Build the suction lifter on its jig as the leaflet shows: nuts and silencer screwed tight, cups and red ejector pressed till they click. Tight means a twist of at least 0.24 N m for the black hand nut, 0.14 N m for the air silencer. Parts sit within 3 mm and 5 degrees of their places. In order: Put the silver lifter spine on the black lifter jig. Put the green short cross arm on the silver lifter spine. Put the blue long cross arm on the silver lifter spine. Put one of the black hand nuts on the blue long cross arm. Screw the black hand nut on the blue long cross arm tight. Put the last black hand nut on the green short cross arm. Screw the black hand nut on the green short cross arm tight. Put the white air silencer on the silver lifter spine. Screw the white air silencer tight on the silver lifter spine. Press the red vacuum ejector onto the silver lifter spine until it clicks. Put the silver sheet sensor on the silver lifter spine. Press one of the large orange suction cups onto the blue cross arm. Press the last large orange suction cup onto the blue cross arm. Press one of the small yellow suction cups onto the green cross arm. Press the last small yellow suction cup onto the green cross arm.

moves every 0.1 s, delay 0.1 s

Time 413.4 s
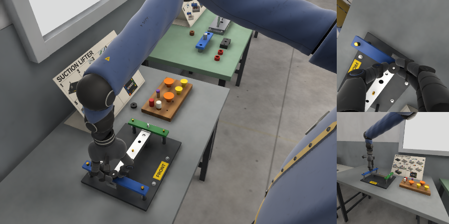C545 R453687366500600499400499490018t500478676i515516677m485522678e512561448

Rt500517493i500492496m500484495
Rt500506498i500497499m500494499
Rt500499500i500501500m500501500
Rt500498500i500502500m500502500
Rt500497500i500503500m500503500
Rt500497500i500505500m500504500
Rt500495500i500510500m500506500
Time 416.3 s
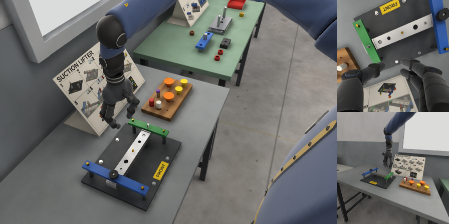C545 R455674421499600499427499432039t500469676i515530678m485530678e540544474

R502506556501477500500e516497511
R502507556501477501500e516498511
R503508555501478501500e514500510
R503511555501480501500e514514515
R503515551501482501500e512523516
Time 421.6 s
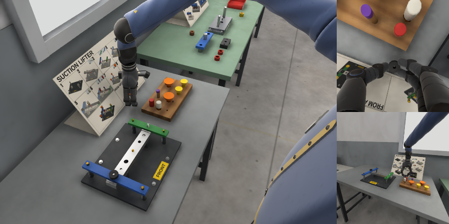C545 R457700474500600501493501400020t500479675i515521677m485522677e552561487

R508488483501474501500e506501504
R510487481501465501500
R510486479500460500500
R509486479500458499500e501489498
R508487480500457500500e502495500
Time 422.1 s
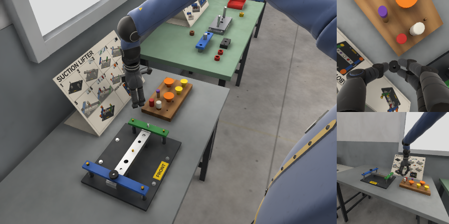C545 R461696467498600501539502408020t500479675i515521677m485522677e555555488

R508489482500457500500
R508489483501457500500
R508489483501458500500e503494500
R508489483500458499500e503498501
R508490484500457499500
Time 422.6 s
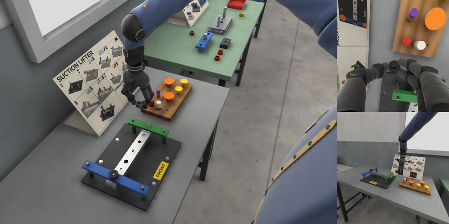C545 R465689456498600501597503474020t500479675i515521677m485522677e557549487

R507489483500457500500
R508488482501457499500e501495499
R508489483501458499500e501498500
R508490484500458499500e498490495
R508488482500457499500e497482491
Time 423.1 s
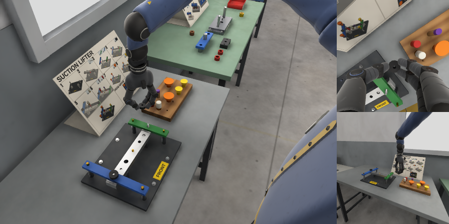C545 R469684448498600501588501547020t500479675i515521677m485522677e557544486

R508488482501457499500e498485493
R509488481501457500500e502497500
R509489480500457499500e501498500
R510490479500459499500e497489493
R510490478501461499500
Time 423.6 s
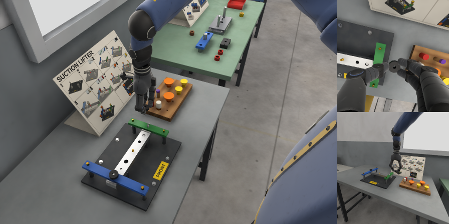C545 R475678438499600501517499598020t500479675i515521677m485522677e557537483

R508494481501469499500
R507499485500478499500
R504502492500488499500
R501504497
R500503499
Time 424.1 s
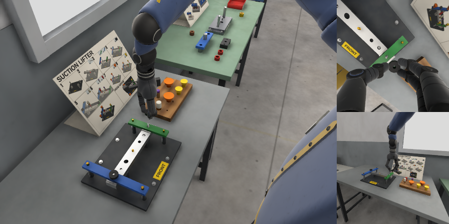C545 R479677429500600502466498594020t500479675i515521677m485522677e555531478

hold
hold
hold
R500499498
hold
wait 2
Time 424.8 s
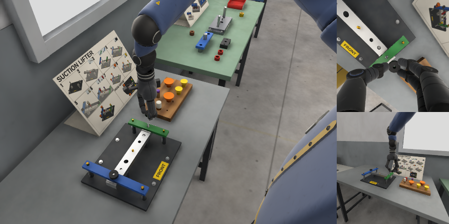C545 R479678429500600502466498594020t500479675i515521677m485522677e554532479

R499501490501500501500
R499503483501500502500
R499504482501499502500
R499505487501500501500
R500506492501500501500
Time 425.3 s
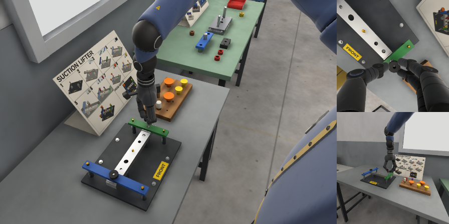C545 R478680424497600503466496594020t500479675i515521677m485522677e551533477

R500507495
R500507497t500520492i500482493
R500507498
R501507499
R501507499
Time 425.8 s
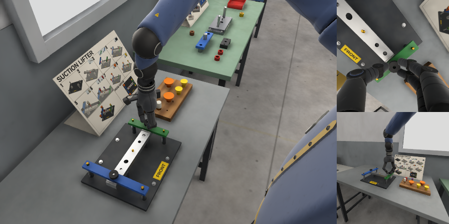C545 R478684422497600504466495594020t500479675i515521677m485522677e548536476

R500504498
hold
hold
R499500498500510500500e497503499
R499500498500521500500
R498500498500534500500
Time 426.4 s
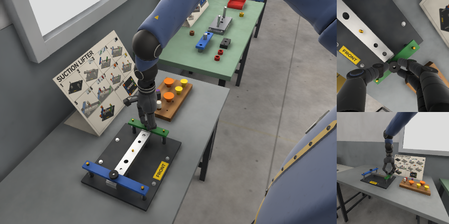C545 R478686422497600504471495596020t500479675i515521677m485522677e547537476

R497501498501544500500
R497501499501548500500e495515502
R497500499500550500500
R497500499500550500500
R497501500500549500500
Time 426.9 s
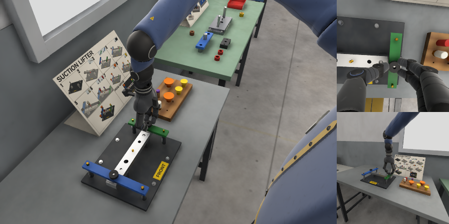C545 R477686423501600505549495587020t500479675i515521677m485522677e546543478

R498500500500549499500e500517506
R499500501501551499500
R499501501501551500500
R499500501500550500500e507518510
R500500501500549500500
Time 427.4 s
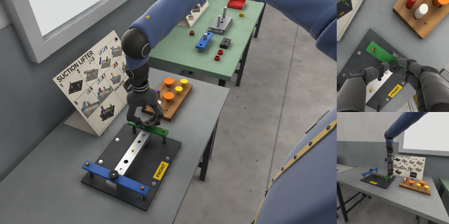C545 R476686423505600502599495510020t500480675i515521677m485522677e548552483

R500501501501549499500
R500501501500549499500e509517510
R501500501500550500500
R502500501501549500500
R502501501500549499500e511516510
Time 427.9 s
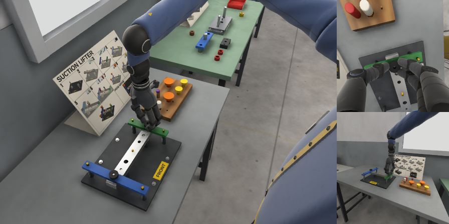C545 R477686424504600497567495426020t500480675i515521677m485522677e553561488

R502500500500547499500
R502500500500548500500
R502501499500547500500
R502501499500547500500e508514506
R502500499500546499500
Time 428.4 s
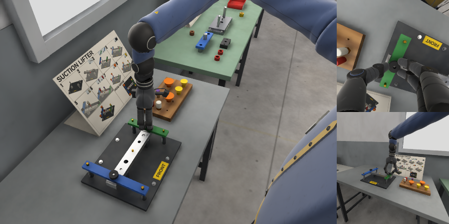C545 R478686425500600494483495402020t500480675i515521677m485522677e558569493

R502500498500545499500
R502501498500545500500e506511504
R502501498500545500500
R501500498500545500500
R501500498500545499500
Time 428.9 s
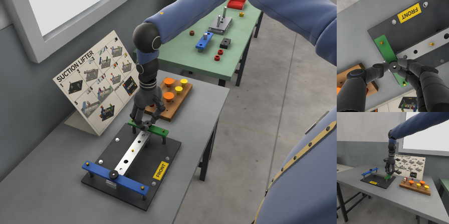C545 R479686424496600496414494450020t500480675i515521677m485522677e561574495

R501501497500545499500t500516494i500485495m500485495e498506500
R501501497500542500500t500506498i500494498m500494498e497496498
R500501497501537500500t500499500i500501500m500501500
R500500498500523499500t500498500i500502500m500502500
R500499499500509498500t500497500i500503500m500503500
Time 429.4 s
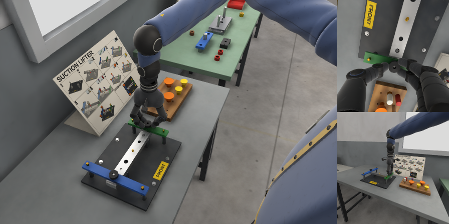C545 R478686423494600500404495526022t500478675i515522677m485523677e559575494

R501498499500502497500t500497500i500504500m500504500
R500497499500498497500t500497500i500504500
R500497499501482498500m500501500e498493499
R501498500501464500500t500498500m500501500
R500498501500456500500t500497500
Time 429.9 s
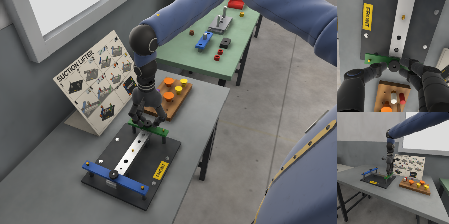C545 R479686423499600500403499523031t500474676i515527677m485527678e557574492

R500498501500454500500t500497501e502491500
R500499501500454500500t500497501i500501501
R499498500500454500500m500501501
R498498500500454500500e499493499
R499499500500455500500m500501500
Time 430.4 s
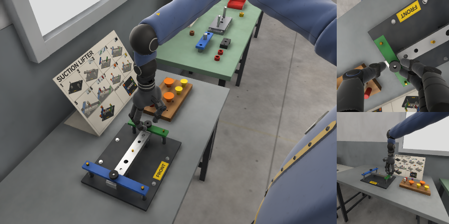C545 R478685424499600499421499439036t500470676i515529678m485528678e557569492

R499499499500455500500e499489498
R499499499500455500500
R498498499500454501500
R498499499500454501500e498490497
R499499499500454500500
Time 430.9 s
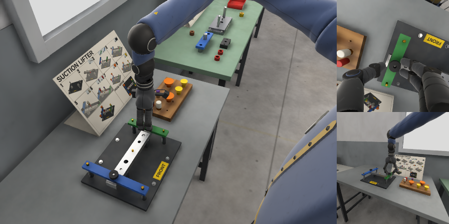C545 R477685425500600498496498400037t500470676i515529678m485529678e556563490

R498498497500453500500
R498499497500453500500e494489494
R498499498500453500500
R499498497500452501500
R500498497500452501500e496488494
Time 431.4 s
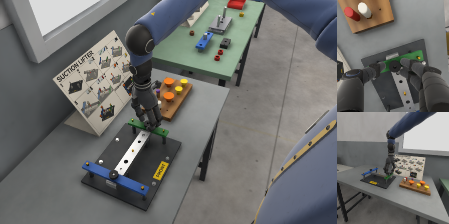C545 R476686424501600499576498435037t500470676i515529678m485529678e552556487

R500499497500452500500
R499498496500453500500
R500499496500453500500e496489494
R501499497500453501500e497486493
R501498497500452501500
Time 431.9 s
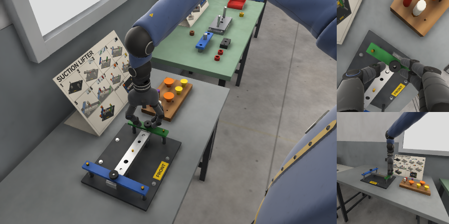C545 R476686423502600500598498522037t500470676i515529678m485529678e550549483

R501498497500452500500
R501499498500453500500e497487493
R501499498500453500500
R502498498500452500500t500502500i500497500m500497500
R503499499500452500500t500504499i500496499m500498500e499487494
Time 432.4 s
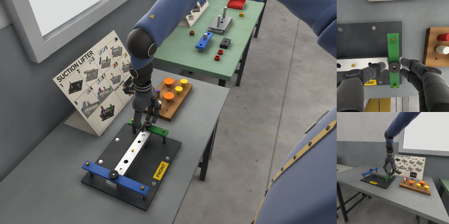C545 R476686423501600502542498591037t500470676i515529678m485529678e548541478

R502499499499452500500t500502500i500498500m500498500
R502498499499452500500t500504499i500496499m500497499
R502499499500453500500t500508498i500493498m500494498e499488493
R502499500500459501500t500504500i500495500m500496500
R501499499500477501500t500499501i500497501
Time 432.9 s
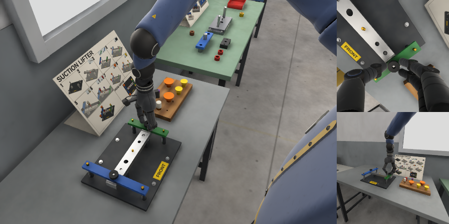C545 R478686423500600501453499588026t500475675i515523677m485525677e547533474

R501499499500493500500t500497501i500502501m500498501
Ri500502500m500497501
Rm500496500
Rt500507498i500493498m500497499
Rt500516495i500486496m500490496
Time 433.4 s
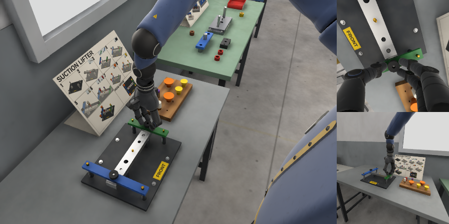C545 R478686423499600501435499576026t500474676i515524678m485521678e547531473

Rt500521492i500482494m500486494
R500498498500503500500t500515495i500486496m500489496
R500498498500512500500t500515494i500486495m500488496
R500498498500523500500
R499498498500535500500e501509506
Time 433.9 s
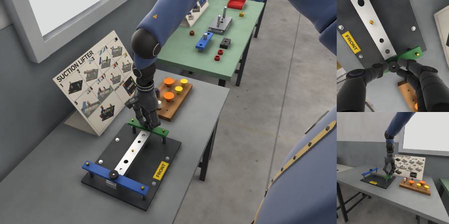C545 R478686423499600501446499584021t500478676i515521678m485520677e547532474

R499498498501544500500t500518493i500484495m500486495
R499498498501547499500t500520492i500482494m500484494
R499498499500547499500t500522490i500481493m500482493
R499498499500547500500e503516509
R499498499500548500500
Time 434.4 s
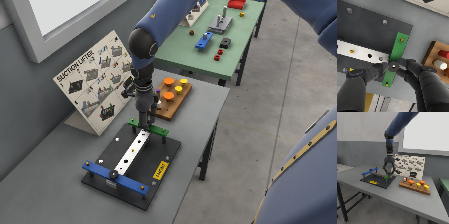C545 R477686423501600501527499596020t500478676i515520678m485520677e548539478

R499498499500548500500
R499498500501548500500e502515507
R499499500501548499500
R499498500500548500500
R500498500500548500500e505515508
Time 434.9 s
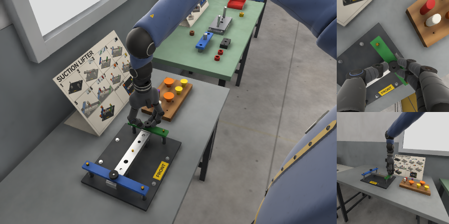C545 R477686423502600501590498544020t500478675i515520678m485520677e549547482

R500498500500548500500
R500498500501547500500
R500498500501548500500e505513507
R500498500500548499500
R501498500500547500500
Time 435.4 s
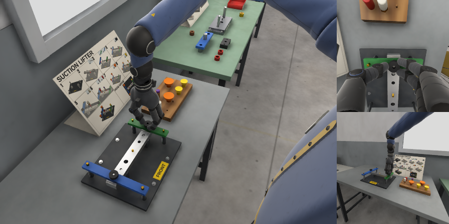C545 R477686424501600499585499447020t500478675i515521678m485520677e552555486

R501498500500547500500e506514507
R501498500500548500500
R501498499500547500500
R501498499500547500500e505511505
R501498499500546499500
